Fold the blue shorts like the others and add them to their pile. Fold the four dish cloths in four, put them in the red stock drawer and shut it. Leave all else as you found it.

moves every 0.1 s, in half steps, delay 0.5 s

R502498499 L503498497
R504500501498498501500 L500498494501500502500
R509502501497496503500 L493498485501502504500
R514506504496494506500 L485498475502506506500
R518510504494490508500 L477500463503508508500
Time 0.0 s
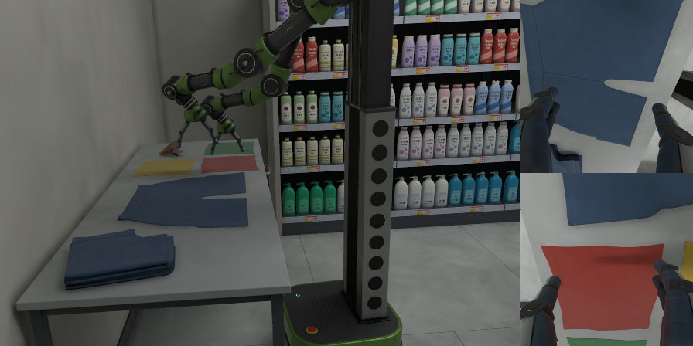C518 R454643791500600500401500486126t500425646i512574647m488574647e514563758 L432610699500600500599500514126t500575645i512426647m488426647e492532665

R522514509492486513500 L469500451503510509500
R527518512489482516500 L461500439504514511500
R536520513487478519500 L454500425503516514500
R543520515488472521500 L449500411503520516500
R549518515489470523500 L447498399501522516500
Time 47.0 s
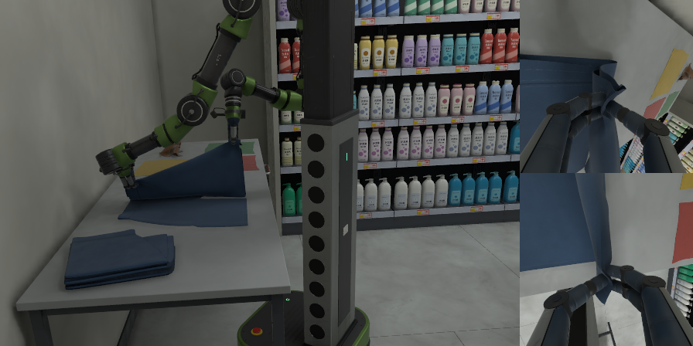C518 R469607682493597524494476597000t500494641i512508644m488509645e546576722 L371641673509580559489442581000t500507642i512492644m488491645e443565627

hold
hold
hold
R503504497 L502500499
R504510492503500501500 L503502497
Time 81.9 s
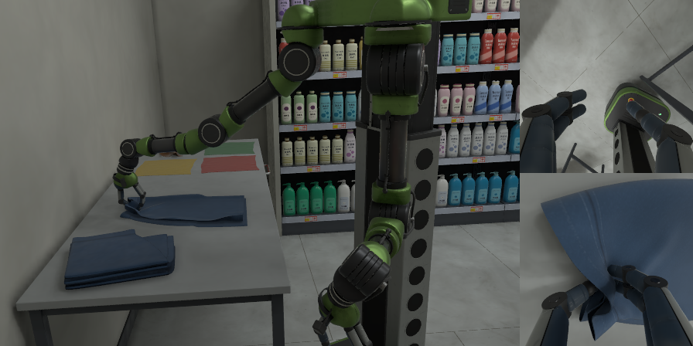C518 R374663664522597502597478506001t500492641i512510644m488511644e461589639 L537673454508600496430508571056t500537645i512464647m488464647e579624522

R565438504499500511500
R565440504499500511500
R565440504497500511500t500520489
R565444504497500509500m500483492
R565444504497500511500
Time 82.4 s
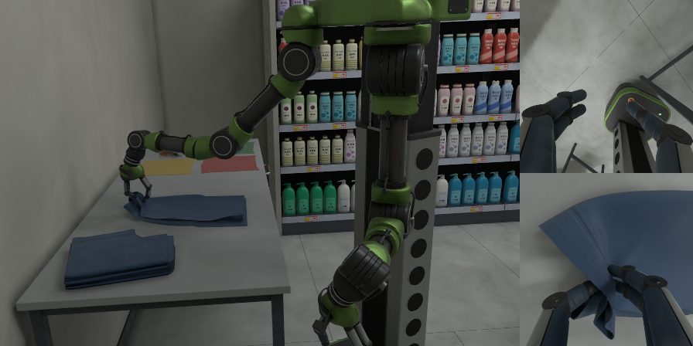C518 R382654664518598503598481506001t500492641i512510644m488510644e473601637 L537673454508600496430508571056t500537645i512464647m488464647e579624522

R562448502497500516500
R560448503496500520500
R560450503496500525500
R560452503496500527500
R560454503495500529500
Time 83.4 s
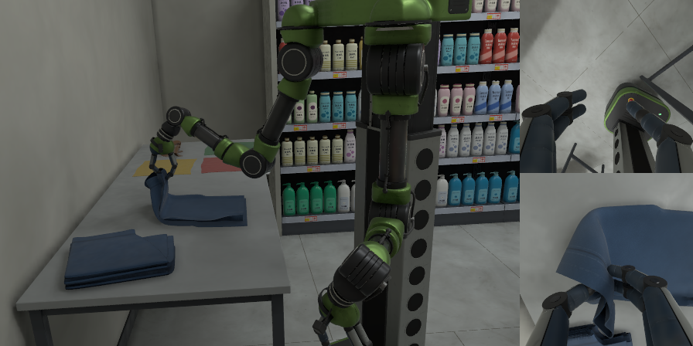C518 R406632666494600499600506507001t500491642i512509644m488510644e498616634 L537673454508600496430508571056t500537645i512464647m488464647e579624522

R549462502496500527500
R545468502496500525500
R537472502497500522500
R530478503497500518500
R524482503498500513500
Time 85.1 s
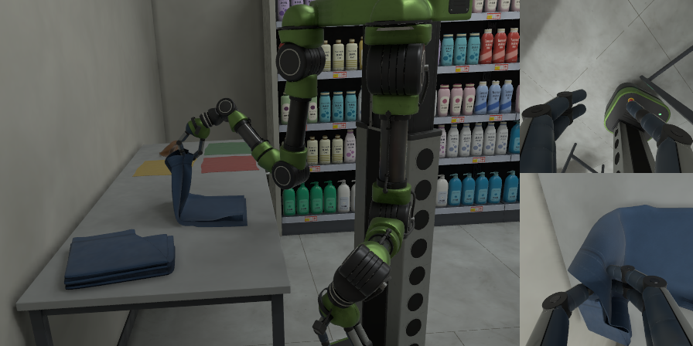C518 R425616667454588493588546505001t500491642i512509644m488510644e522623626 L537673454508600496430508571056t500537645i512464647m488464647e579624522

hold
R508502499
R513506500
R522512501
R526516502
R535522503
R541528503
R550534504
R556540502
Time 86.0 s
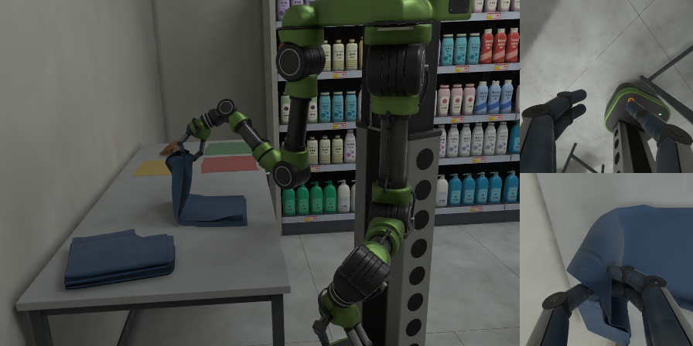C518 R427617667454588493588546505001t500491642i512509644m488510644e523623625 L537673454508600496430508571056t500537645i512464647m488464647e579624522

R558542504
R561544505
R561544505
R560546503
R560546503
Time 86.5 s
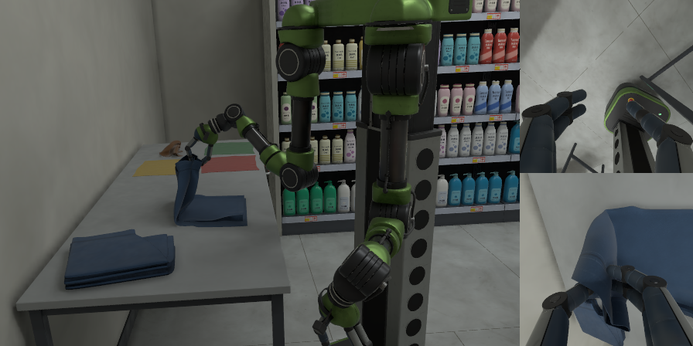C518 R435624668454588493588547505001t500491642i512509644m488510644e530624619 L537673454508600496430508571056t500537645i512464647m488464647e579624522

R560546503
R560544503
R560546503501500502500
R561546505
R561546505
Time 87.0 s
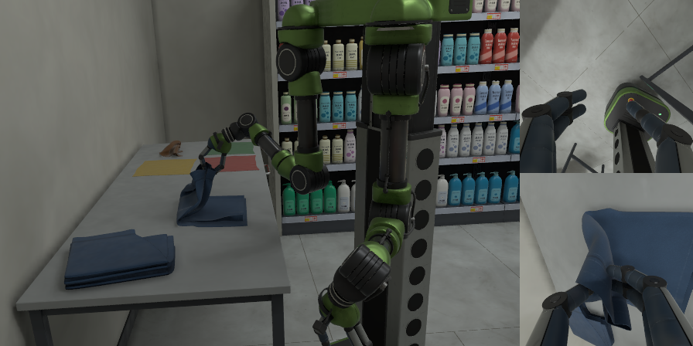C518 R447633669454588493588547505001t500491642i512509644m488510644e537623610 L537673454508600496430508571056t500537645i512464647m488464647e579624522

R561546505499500503500
R560546503
R558546504
R558544504
R554542503501500502500
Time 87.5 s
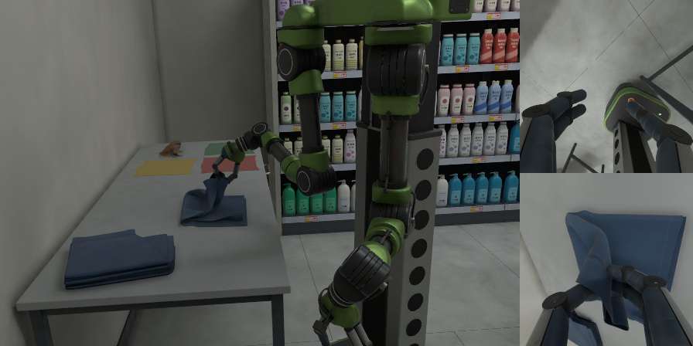C518 R459643670453588493588548505001t500491642i512509644m488510644e540621601 L537673453508600496430508571056t500537645i512464647m488464647e579624522

R550538504
R543534502
R537526502
R528520501
R520514504
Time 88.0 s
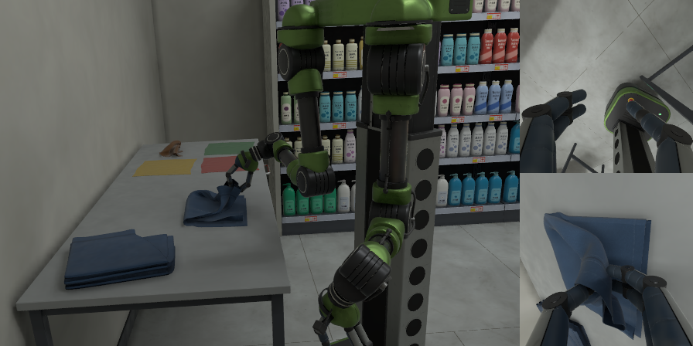C518 R471652670452587493587549505001t500491642i512509644m488510644e538620594 L537673453508600496430508571056t500537645i512464647m488464647e579624522

R513510502498500501500
hold
hold
hold
hold
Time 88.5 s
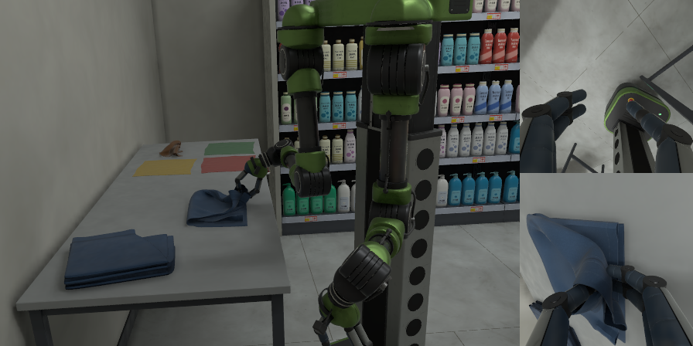C518 R477657671451587493587549505001t500491642i512509644m488510644e536619591 L537673453508600496430508571056t500537645i512464647m488464647e579624522

Rt500517491i500488495m500487495
R503500501501500497500t500499499i500504500m500503500
R503500501502500493500t500478503i500523502m500522502
R503500501501500491500t500470503i500528502m500528502
R503498501501500489500t500469503i500528502m500528502
R503500501503500489500t500484501i500515501m500515501
R503500501502500487500t500495500i500506500m500505500
R503500501503500482500
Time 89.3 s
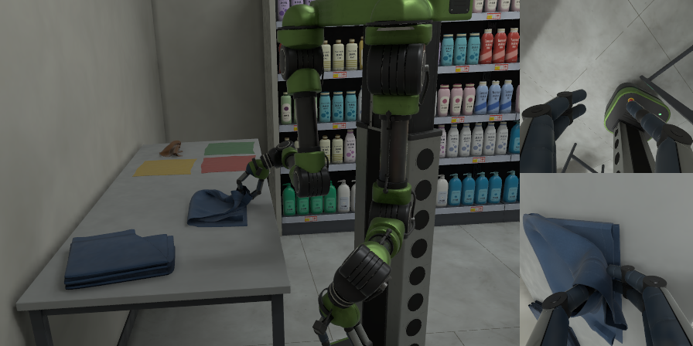C518 R478658671451587493587549505004t500490642i512510644m488511644e536620591 L537673453508600496430508571056t500537645i512464647m488464647e579624522

R503500501503500482500
R504500501502500480500
R504500501503500482500
R503500501503500482500
R503502501503500482500
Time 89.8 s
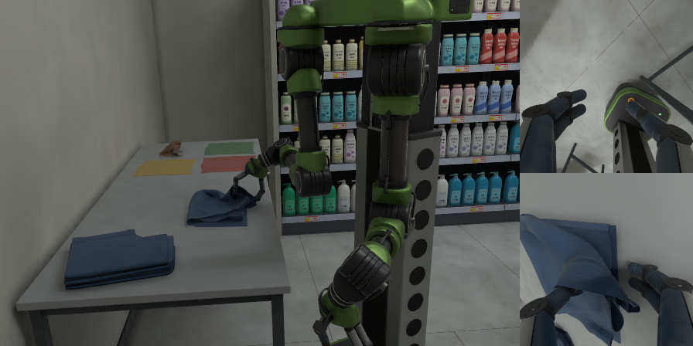C518 R479658671459591494591542505061t500460645i512539647m488539647e537620592 L537673453508600496430508571056t500537645i512464647m488464647e579624522

R503500501504500480500
R503500501503500482500
R502500499503500484500t500501500
R502500499502500487500
R503500501503500489500
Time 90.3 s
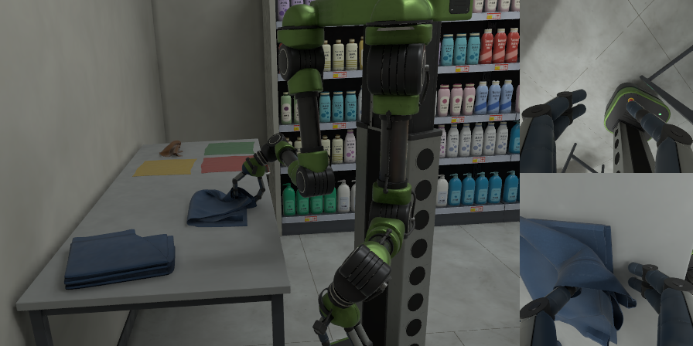C518 R480659671471596496595529506060t500461645i512538647m488538647e539620594 L537673453508600496430508571056t500537645i512464647m488464647e579624522

R503500501501500491500
hold
R503500501501500496500
hold
Rt500499500
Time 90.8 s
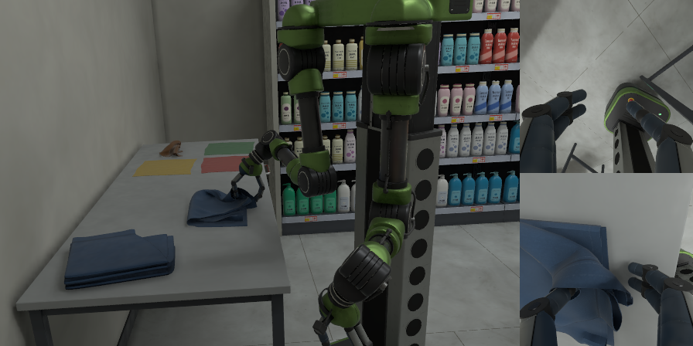C518 R480659671483598498598518506060t500461645i512538647m488538647e541620596 L537673453508600496430508571056t500537645i512464647m488464647e579624522

hold
hold
hold
hold
R501502502
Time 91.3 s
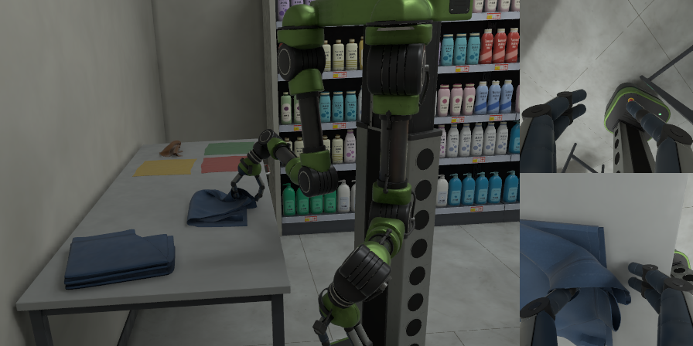C518 R481659671486599498599514507060t500461645i512538647m488538647e541620596 L537673453508600496430508571056t500537645i512464647m488464647e579624522

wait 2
R500500500
hold
Rt500500501
hold
R501500502
hold
R500500506501502497500
R501500508504502494500t500500499
R499500511506500494500
R500500513508500491500
R500500519509500491500
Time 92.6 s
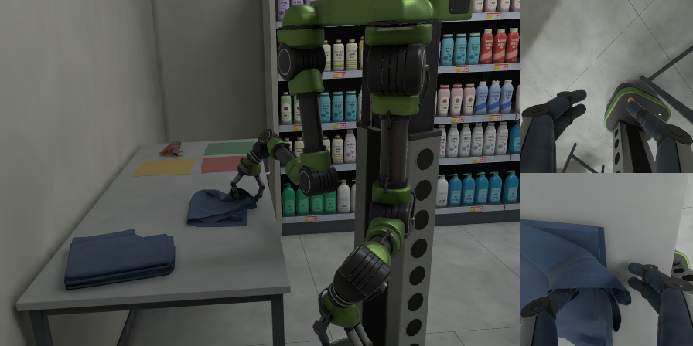C518 R480659671486599498599514507060t500461646i512538647m488538647e541620596 L537673453508600496430508571056t500537645i512464647m488464647e579624522

R501498523509500489500
R503498527511500488500t500499500
R504500530511502488500
R505498534513502487500
R508498537513502489500
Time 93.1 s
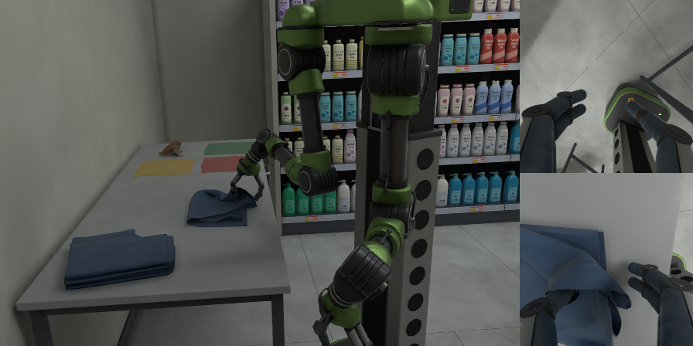C518 R480659673491600502599509507060t500461645i512538647m488538647e541621598 L537673453508600496430508571056t500537645i512464647m488464647e579624522

R511496540513500489500
R515494546511500490500
R516494547511500490500
R518496547510500492500t500501500
R517498545506500494500
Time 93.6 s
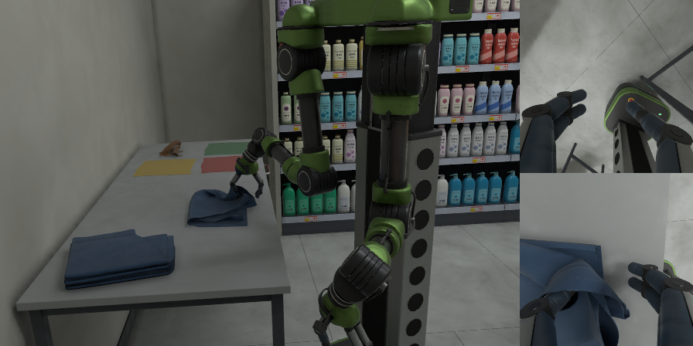C518 R481659679499600510600500506061t500460645i512538647m488538647e540622602 L537673453508600496430508571056t500537645i512464647m488464647e579624522

R517500545504502494500
R519502544503502495500
R520504546503502495500
R518504542501500496500
R518506540501500496500t500502500
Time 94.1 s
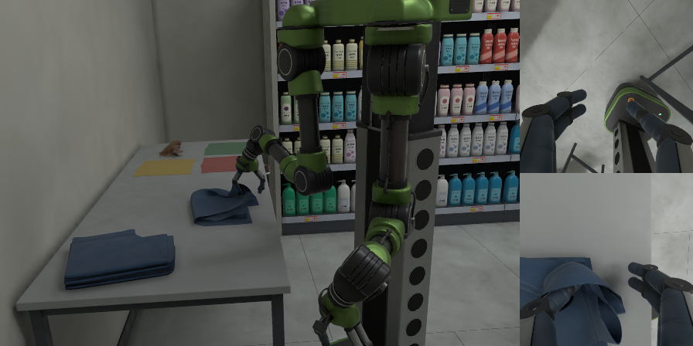C518 R484658688505598518600494506061t500460645i512538647m488538647e537623606 L537673453508600496430508571056t500537645i512464647m488464647e579624522

R516506535501500496500
R514506529
R512506523
R510504518
R508504512
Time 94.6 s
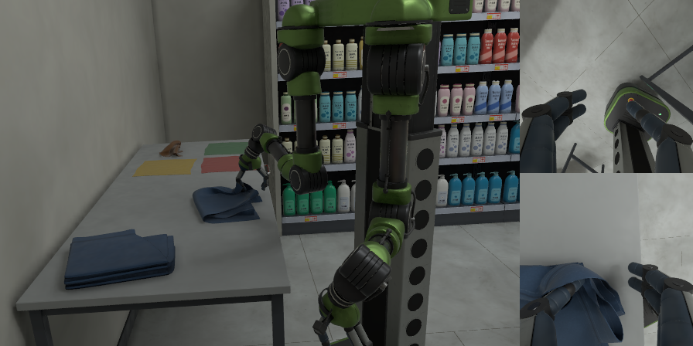C518 R487659697509598519599490505061t500460645i512538647m488538647e534623612 L537673453508600496430508571056t500537645i512464647m488464647e579624522

R504502507499500498500
Rt500502501
hold
hold
R502498499
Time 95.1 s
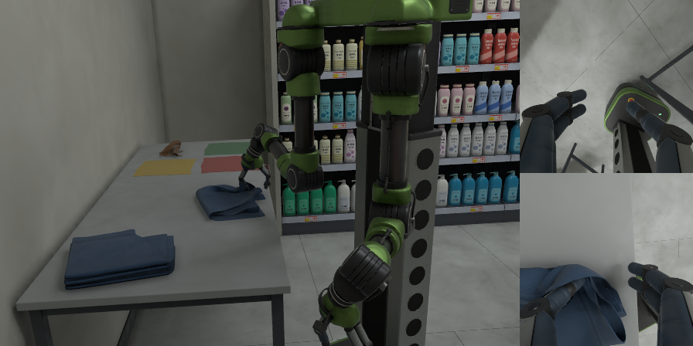C518 R490660702510598519599489505060t500461645i512538647m488538647e532624615 L537673453508600496430508571056t500537645i512464647m488464647e579624522

R499494498t500501500
R498488494t500501499
R496484493501500502500
R496478493
R494474494499500504500
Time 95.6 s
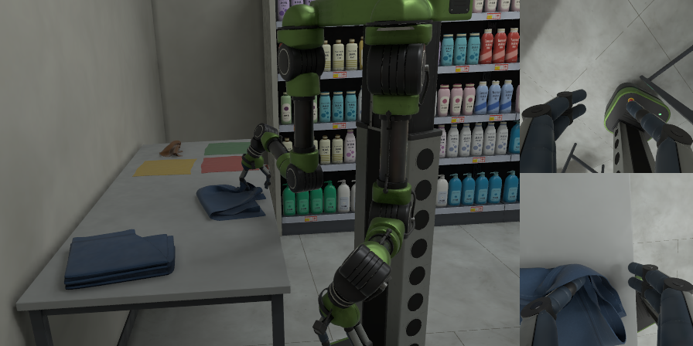C518 R490660703510598519599488506060t500461646i512538647m488538647e532624615 L537673453508600496430508571056t500537645i512464647m488464647e579624522

R492470496499500504500t500499500
R492468501499500504500
R489466510502500506500
R487466519504500505500
R490470527505500503500
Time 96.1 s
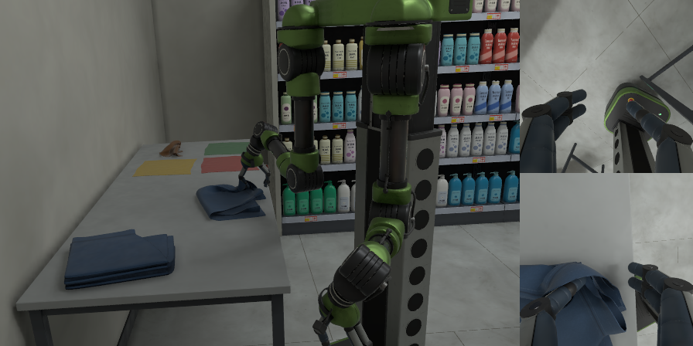C518 R489656701509598519599489506059t500462645i512538647m488538647e532624615 L537673454508600496430508571056t500537645i512464647m488464647e579624522

R492476532505500503500
R493486536505500503500
R495494535505500503500
R495498535
R496498533504500501500
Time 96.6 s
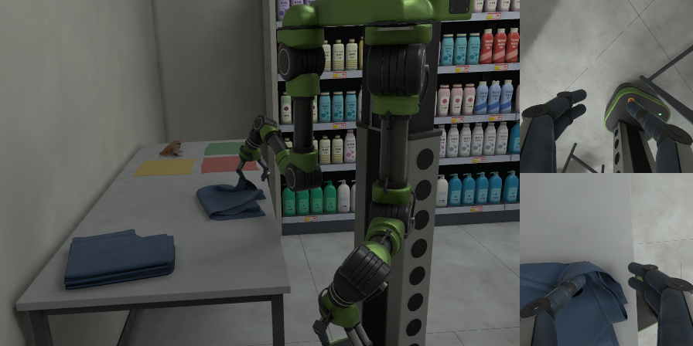C518 R486650703506598521600492505060t500461645i512538647m488538647e531624618 L537673454508600496430508571056t500537645i512464647m488464647e579624522

R497498530
R498498526
R498500520503500501500t500499500
R499500515
hold
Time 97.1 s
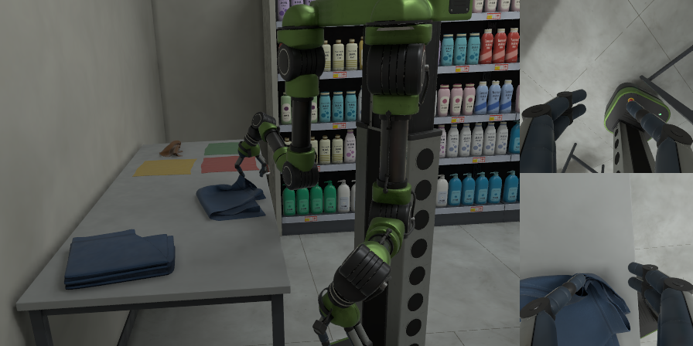C518 R485648711505597524600493505060t500461645i512538647m488538647e529623624 L537673454508600496430508571056t500537645i512464647m488464647e579624522

hold
hold
hold
hold
hold
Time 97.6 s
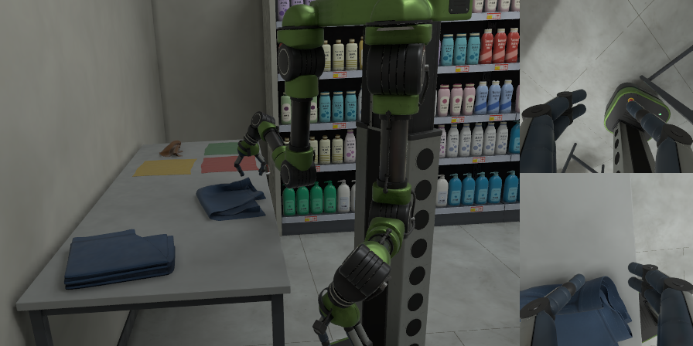C518 R484648715505597525600494505060t500461645i512538647m488538647e528623626 L537673454508600496430508571056t500537645i512464647m488464647e579624522

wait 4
R500496500 L502498499
R500490500e500492500 L502492499e500492500
R500480500e500482500 L502480499e500482500
R503468501e500468500 L500468500e500468500
R503456501e500456500 L500456500e500456500
R503444501e501448502 L502444499e500448500
R502432499e499444503 L502432499e500444500
R502432499e499444503 L502432499e500444500
R502436499e499444503 L502438499e500444500
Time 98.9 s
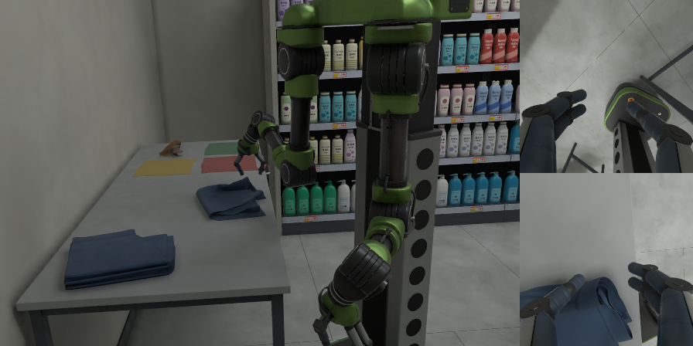C518 R484646715505597525600494505060t500461645i512538647m488538647e528621627 L537671454508600496430508571056t500537645i512464647m488464647e579621522

R502442499e500444500 L503444501e500444500
R502444499e500444500 L503444501e500444500
R502446499e500444500 L503446501e500444500
R502446499e500444500 L500446500e500444500
R502444499e500444500 L500444500e500444500
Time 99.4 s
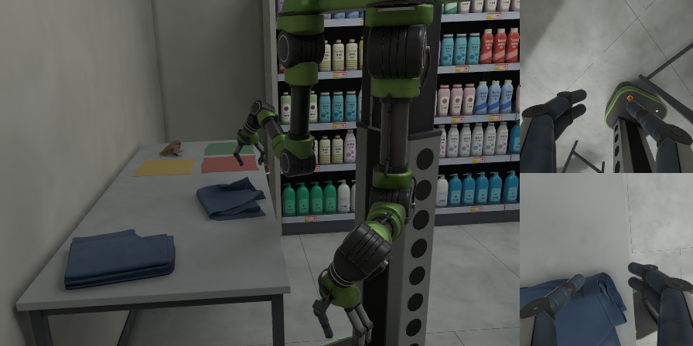C518 R484634715505597525600494505060t500461645i512538647m488538647e528610627 L537659453508600496430508570056t500537645i512464647m488464647e579610522

R500442500e500444500 L500442500e500444500
R500444500e500444500 L502444499e500444500
R502444499e500444500 L502444499e500444500
R502444499e500444500 L502446499e500444500
R502444499e500444500 L502446499e500444500
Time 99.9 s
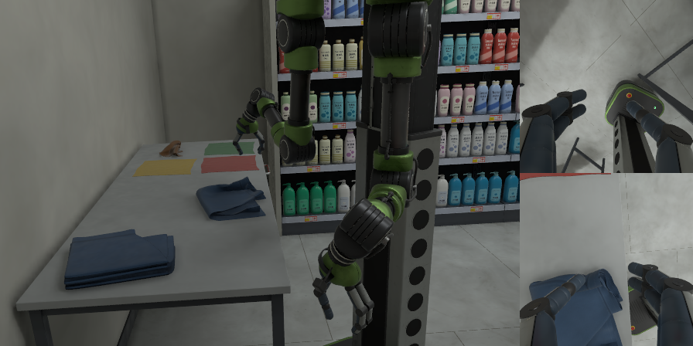C518 R484623715505597525600494505060t500461645i512538647m488538647e528598627 L537647454508600496430508571056t500537645i512464647m488464647e579599522

R502442499e500444500 L502444499e500444500
R502446499e500444500 L502444499e500444500
R502444499e500444500 L502442499e500444500
R502444499e500444500 L502444499e500444500
R503442501e500444500 L502444499e500444500
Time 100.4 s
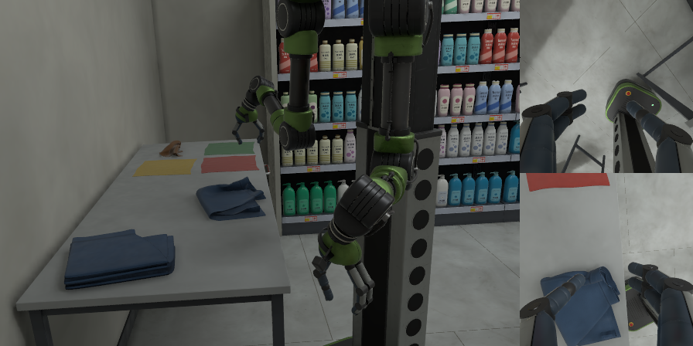C518 R484611715505597525600494505060t500461645i512538647m488538647e527587627 L537636454508600496430508571056t500537645i512464647m488464647e579587522

R503446501e500444500 L503448501e500444500
R502454499e501444496 L503456501e501444502
R502466499e503454495 L503466501e501454502
hold
hold
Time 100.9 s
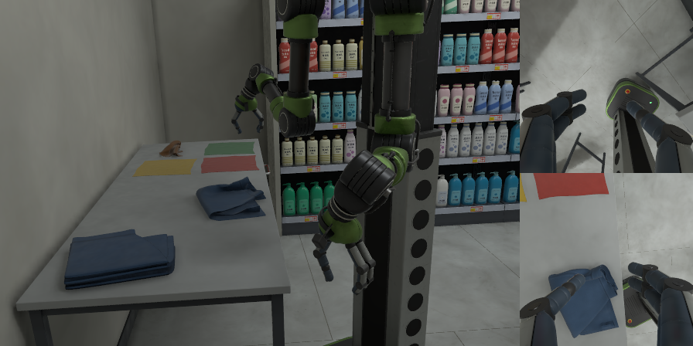C518 R484600715505597525600494505060t500461645i512538647m488538647e528575627 L537624453508600496430508571056t500537645i512464647m488464647e579576522

L500496500
hold
hold
hold
R494500496500496500500 L500500500
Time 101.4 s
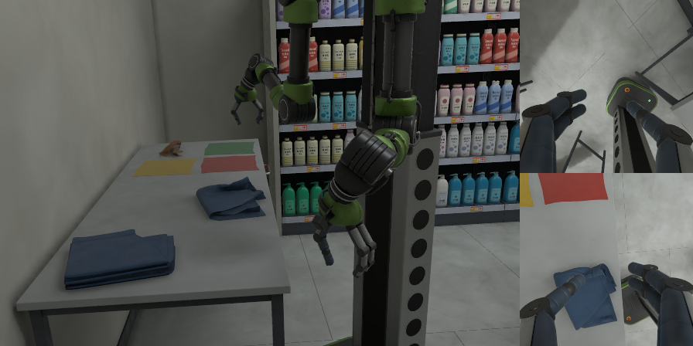C518 R484593715505597525600494505060t500461645i512538647m488538647e528567626 L537617454508600496430508571056t500537645i512464647m488464647e579568522

R485502488499492498500t500501500i500499500m500499500 L497500503500502500500
R472508480499486498500 L492502507501504502500
R463512472499482498500 L489504510501506502500
R451516461499476496500t500504500i500497500m500497500 L486506515501508502500
R442520452499470496500t500501500i500499500m500499500 L483508518501508502500
R432524441496464495500t500504500i500497500m500497500 L480510522501510502500
R426528430496460495500t500501500i500499500m500499500 L477510525501512504500
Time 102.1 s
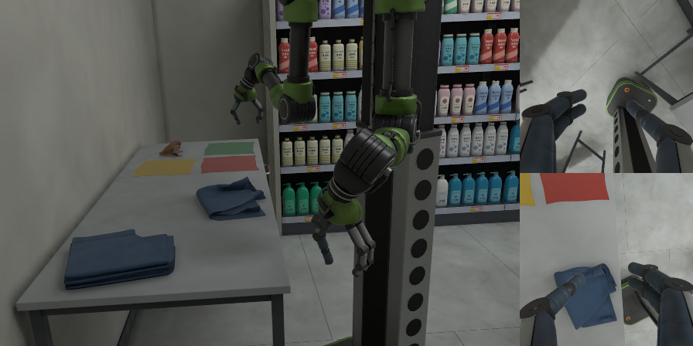C518 R483593714505597525599493508060t500461645i512538647m488538647e528567626 L537617454508600496430508571056t500537645i512464647m488464647e579568522

R423530422496458495500t500500501 L475510527501512504500
R425530415496456495500t500501500 L476512529499512504500i500499500
R430532412497456497500t500499500i500499500m500499500 L476512529499512504500
R434532408497456497500t500501500 L476512529501514504500
R439530405497456497500i500498500 L477512531501514504500
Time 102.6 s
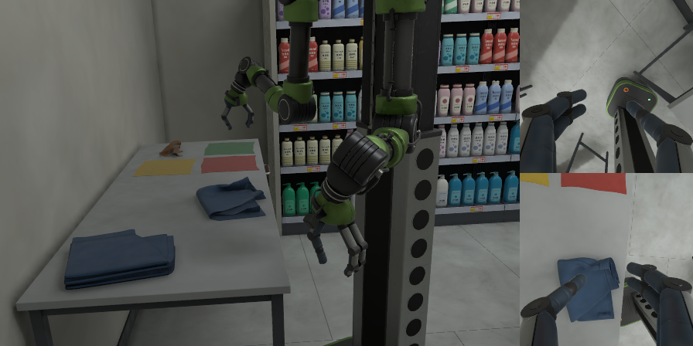C518 R471597705503597525596490527055t500464645i512536647m488536647e527567624 L533619457507600496434507575056t500537645i512464647m488464647e580568523

R444530403496454495500i500499500 L479512530501514504500t500501500m500499500
R450530401496454495500t500504499i500497500m500497500 L479512532501512504500
R456530399496454495500t500501500i500498500m500498500 L479510532501512504500
R459530398497454497500t500504499i500497499m500497499 L480510534501512504500
R465530396497456497500t500501500i500499500m500499500 L482510534501514504500i500499500
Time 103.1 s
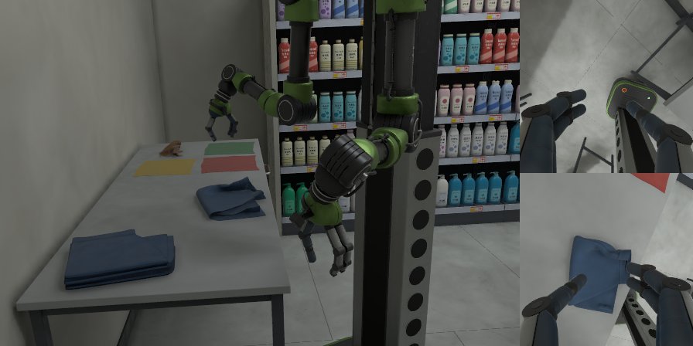C518 R456603687499597524583487555054t500464646i512535647m488535647e527568622 L527621463504600496441506581056t500537645i512464647m488464647e581567525

R471530394497456497500i500499500m500499500 L484512533501514504500
R477528394497456497500 L484512533501514504500
R483528392496454495500i500499500m500499500 L484512535501512504500
R487528392496454495500i500500501m500499500 L484512535501512504500t500501500i500499500m500499500
R494528392496454495500t500504500i500497500m500497500 L487512536501512504500
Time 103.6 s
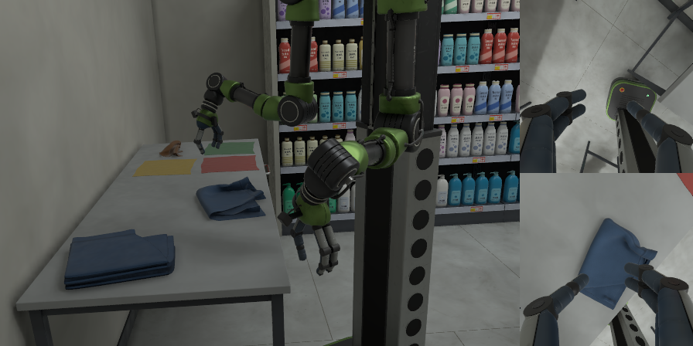C518 R445610666496598521560486579048t500467645i512532646m488533646e528568620 L522624470501600496449504586057t500538645i512464647m488463647e583567526

R500528392497456497500t500501500i500498500m500498500 L487510536501514504500
R504528393497456497500t500505499i500496499m500496499 L487510538501514504500
R511528393497456497500t500500501i500499500m500499500 L487510538501514504500t500501500i500499500m500499500
R516528396496454495500t500500501i500499500 L489510537501512504500
R520528396496454495500t500500501 L489512537501512504500
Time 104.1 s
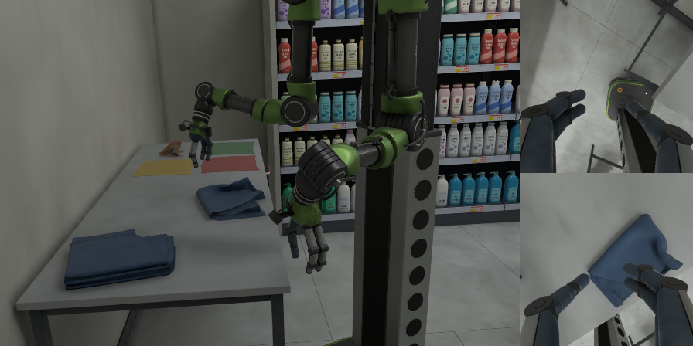C518 R441616644493598518531485594047t500468645i512532647m488532646e530568619 L519626477499600497457502590058t500538645i512463647m488463647e585567527

R525528399496454495500i500499500m500499500 L491512537501512504500
R530528399496456495500t500502499i500499500m500500501 L492512539501514504500m500499500
R537528403496456495500t500501499m500498500 L494510538501514502500
R542526406496456495500t500501499m500500501 L494510540503514501500
R547526408496454495500t500504499i500498499m500497499 L494510540503512503500
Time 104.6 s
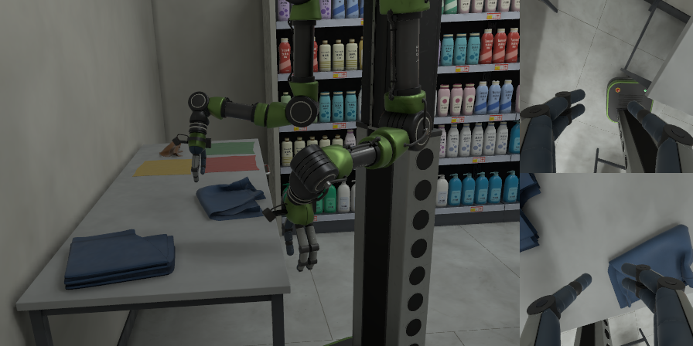C518 R442622622491599514500486599042t500470646i512529647m488529646e532568618 L515629484496600498465501594060t500539645i512462647m488462647e587567527

R550526410496456495500t500501500i500498500m500498500 L494512540503512503500t500501500i500499500m500499500
R556526414496456495500t500503500i500497500m500496499 L496512539501512504500
R559526417496456495500t500500501m500498500 L496512539501514504500
R564526422496454493500t500503500m500497500 L499510540501514504500
R568526425496454493500t500500501m500499500 L501510540501514504500t500501500i500499500m500499500
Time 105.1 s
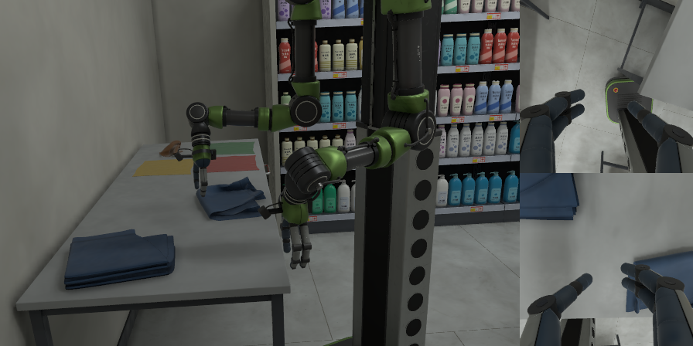C518 R448628602491599510468488594039t500472645i512528646m488529647e534568619 L513631492495600499475500597060t500539645i512462647m488461647e590566527

R571524430496454493500 L501510540503512501500
R575524435497456492500t500500501 L501512540503512501500
R579524440497456492500t500500499i500499500m500499500 L503512539503512503500
R580524444497456492500t500501499i500501500m500501500 L503512539501514504500t500501500i500499500
R577522453496460493500i500498500m500499500 L504510537501512504500
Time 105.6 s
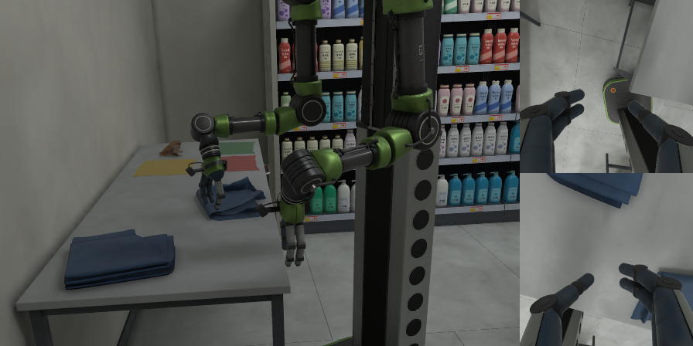C518 R460634584493600505440491579033t500475645i512525646m488525646e536568620 L512634500492600500484498599062t500540645i512461647m488461647e592566527

R571520461496464493500i500501500m500501500 L505508534501512502500
R561516469496468495500t500503499i500497499m500497499 L506508530503510501500
R551514477499474496500t500500501i500499500m500499500 L506506523503508501500
R540510482499480496500t500504499i500497499m500497499 L504504518501506502500
R532508489499484496500t500508498i500494499m500494499 L503502514
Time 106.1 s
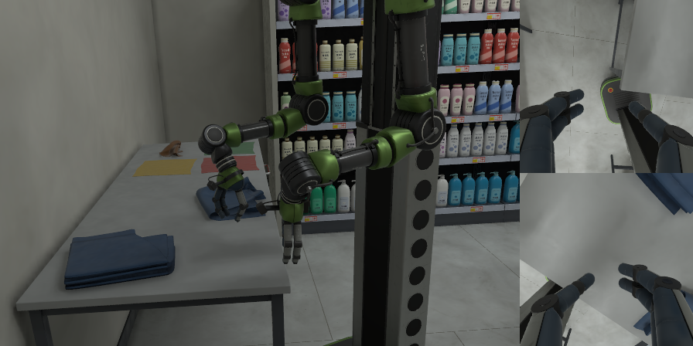C518 R475639571496600502418496556032t500475645i512525646m488525646e537568622 L512636508491600502493497600063t500541645i512460647m488460647e595566526

R521504493t500499501i500500501m500500501 L503502508500502500500
Rt500497501
Rm500503501
L501498502
hold
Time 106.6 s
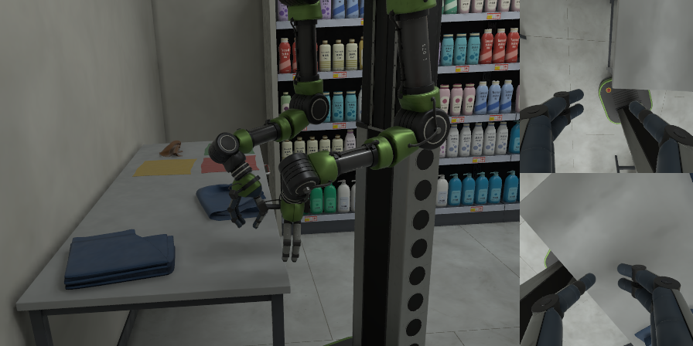C518 R487642565499600500408499539028t500477645i512523646m488523646e537567623 L513638513490599504499496600064t500541645i512460647m488460647e597565526

hold
B499497496
B497487484
B494473468
B491460452
B489451441
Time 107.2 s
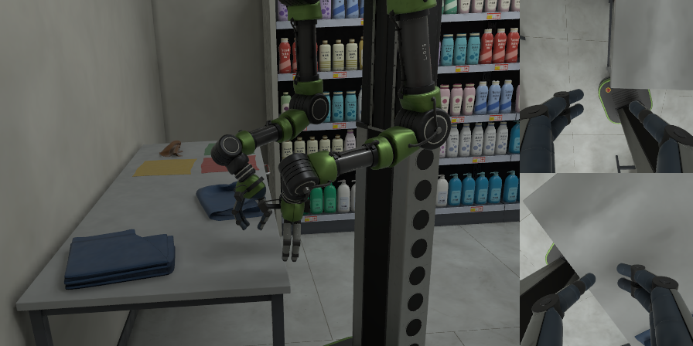C518 R488643564500600500407500536030t500476645i512523647m488523647e537567623 L513638514490599504499496600064t500541645i512460647m488460647e596565526

B487445435
B487444433
B487448437
B489455445
B491466457
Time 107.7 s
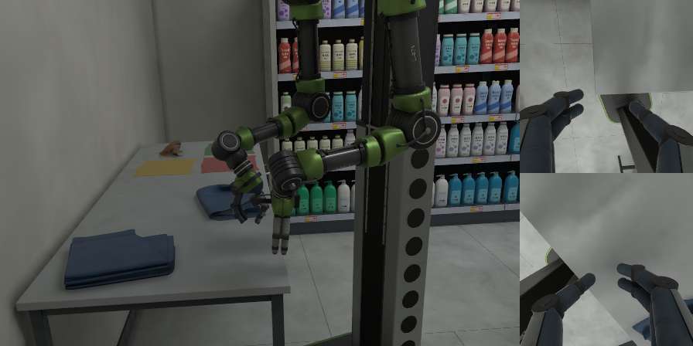C518 R485643586500600500411500546030t500476645i512523647m488523647e541567644 L504638533491599505511496599064t500541645i512460647m488460647e587565539

B495479473
B499492488
B503500492
B506504483
B510505469
